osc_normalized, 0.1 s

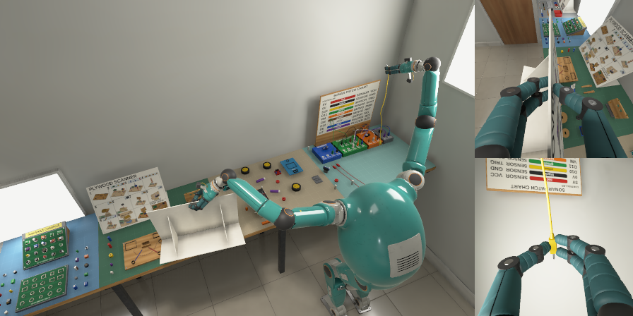R 542 -379 1499, 89 20 -41, -22 98 0, 5, tips 0 -13 144, 12 9 146, -12 10 146. L 287 849 1217, 15 77 -62, 98 -18 2, 0, tips 0 5 145, 12 -11 145, -12 -6 145. Base. Camera -692 878 2305, 73 -20 -66, -34 -94 -8

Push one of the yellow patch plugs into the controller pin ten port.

[0.000, 0.000, 0.000, 0.000, 0.000, 0.000, 1.00, 0.000, 0.000, 0.000, 0.000, 0.000, 0.000, 0.000, 0.000, 0.000, 0.000, 0.000, 0.000, 0.000, 0.000, 0.000, 1.00, 0.000, 0.000, 0.000, 0.000, 0.000, 0.000, 0.000, 0.000, 0.000, 0.000, 0.000, 0.000]
